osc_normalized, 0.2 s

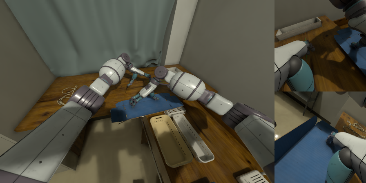R 682 -143 97, -6 1 -100, -22 97 2, 119, tips 22 -45 129, 29 159 131, 6 160 131. L 870 -134 136, -30 -4 -95, -12 99 0, 119, tips 21 44 130, 30 -160 130, 6 -160 131. Base. Head -9 40. Camera 229 -13 611, 76 -11 -64, -15 -99 0

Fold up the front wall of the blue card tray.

[0.009, 0.005, -0.049, 0.000, 0.000, 0.000, -1.00, 0.000, 0.000, 0.000, 0.000, 0.000, 0.000, 0.000, 0.000, 0.000, 0.000, 0.000, 0.000, 0.000, 0.000, 0.000, -1.00, 0.000, 0.000, 0.000, 0.000, 0.000, 0.000, 0.000, 0.000, 0.000, 0.000, 0.000, 0.000, 0.000, 0.000]
